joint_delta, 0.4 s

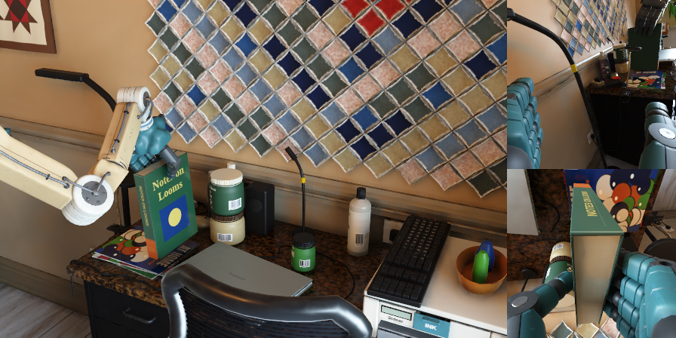R joints 28 41 102 44 -100 -69, 600 -376 1071, 41 6 -91, 5 100 9, 37, tips 0 -36 180, 43 27 183, 14 27 183, -14 27 183, -43 27 183. L joints 17 40 52 129 -77 -25, 587 353 995, 52 -85 -7, -85 -49 -21, 156, tips 0 97 180, 43 -93 183, 14 -93 183, -14 -93 183, -43 -93 183. Torso joints 621. Camera -656 -1390 1716, 81 45 -38, 48 -88 -1

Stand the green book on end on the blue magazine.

R531374530387417510485t500519495i500492497m500492497r500492497l500492497 L499500501501500499500
